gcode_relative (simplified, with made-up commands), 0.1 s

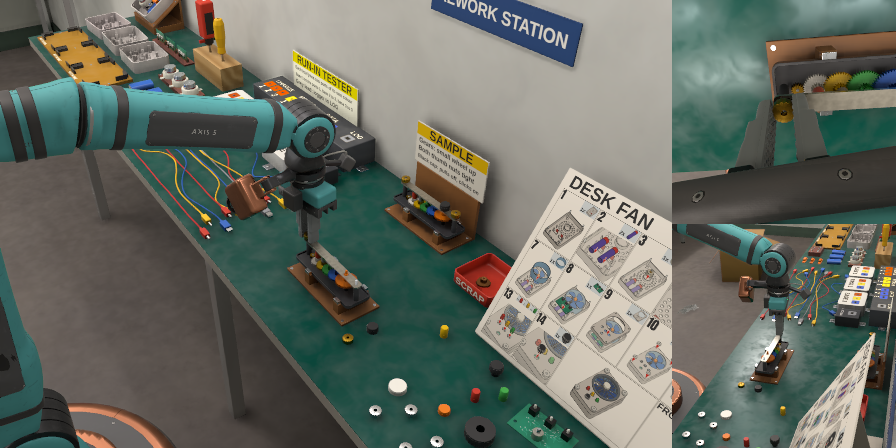R 594 -193 883, 0 0 -100, -12 -99 0, 16. Camera -124 -869 1639, 61 52 -60, 64 -76 0

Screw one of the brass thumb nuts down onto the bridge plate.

G91 G1 X0.4 Y0.1 Z0.9 A0.0 B0.0 C0.0 S0.4
